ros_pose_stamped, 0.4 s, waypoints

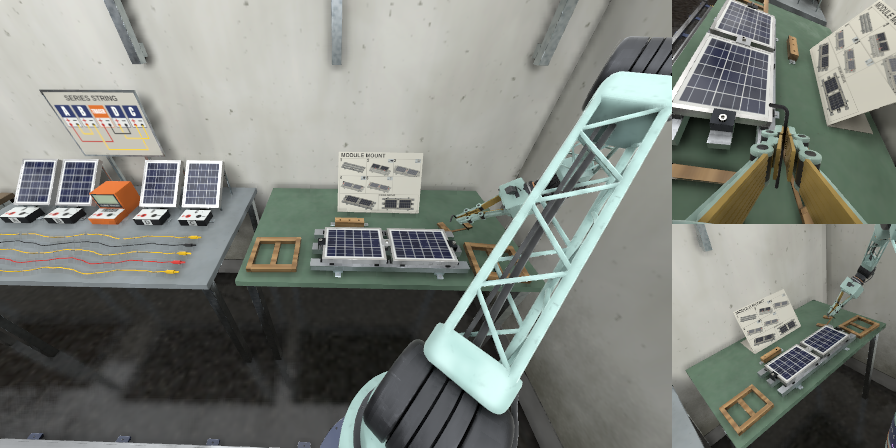R 332 -781 948, 64 32 -69, 64 -73 25, 5. Base. Camera 46 156 1605, 59 -49 -64, -64 -77 0
pose: {position: {x: 0.3318, y: -0.7813, z: 0.9478}, orientation: {x: -0.844, y: -0.366, z: -0.391, w: 0.022}}
gripper: {position: 0.0048}
base: {forward: 0.0000, left: 0.0000, turn_left: 0.000}

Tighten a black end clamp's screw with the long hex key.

pose: {position: {x: 0.3292, y: -0.7635, z: 0.9566}, orientation: {x: -0.657, y: -0.615, z: -0.434, w: -0.050}}
gripper: {position: 0.0003}
